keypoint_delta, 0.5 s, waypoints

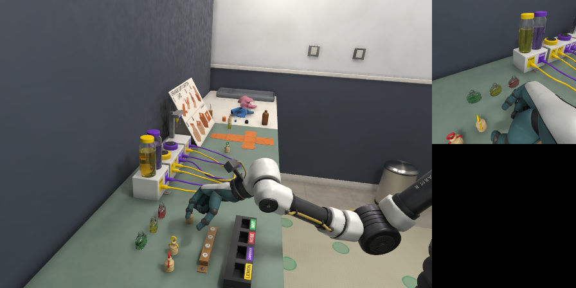R -32 490 684, -52 77 -37, -58 1 81, 25, tips 15 19 124, 15 75 125, 7 43 74, -10 40 66, -22 39 60. Base. Camera 573, 2 37 93, 100 -5 0

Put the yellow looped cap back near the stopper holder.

R427513452559539538554539546t500500500i500500500m500500500r500500501l500500500 B500500500
